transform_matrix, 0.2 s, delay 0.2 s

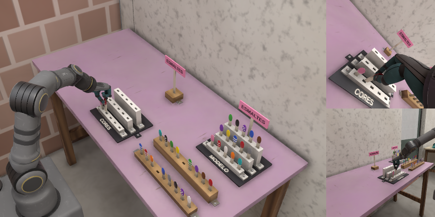R 458 234 101, 6 0 -100, 100 -5 6, 0, tips 13 31 105, 15 44 106, 5 37 55. Base. Camera -12 -828 1046, 44 61 -66, 81 -58 0
matrix: 0.050 0.997 0.059 0.458 0.999 -0.050 -0.004 0.234 -0.001 0.059 -0.998 0.101; gripper: 0.000; thumb: 0.013 0.031 0.105; index: 0.015 0.044 0.106; middle: 0.005 0.037 0.055
base: 0.000 0.000 0.000

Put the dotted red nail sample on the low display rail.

matrix: 0.049 0.997 0.058 0.457 0.999 -0.049 0.000 0.235 0.002 0.058 -0.998 0.096; thumb: 0.015 0.040 0.102; index: 0.016 0.036 0.103
